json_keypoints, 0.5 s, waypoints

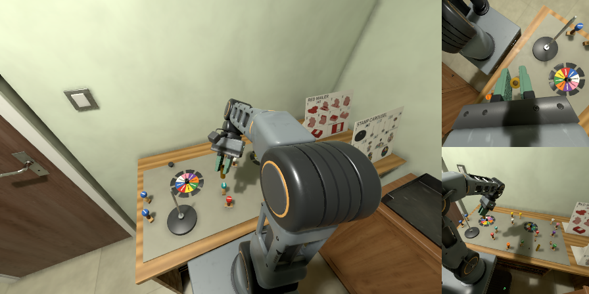R 319 11 291, -45 45 -77, 70 71 0, 17. Base. Camera 18 136 674, 70 -27 -66, -37 -93 0
{"arm": {"points": [373.4, -42.4, 383.8, 306.5, -1.9, 291.0, 332.5, 24.3, 291.0]}, "base": [0.0, 0.0, 0.000]}

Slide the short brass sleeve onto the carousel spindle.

{"arm": {"points": [401.3, 101.5, 398.8, 347.6, 157.6, 306.8, 364.0, 169.7, 306.9]}}
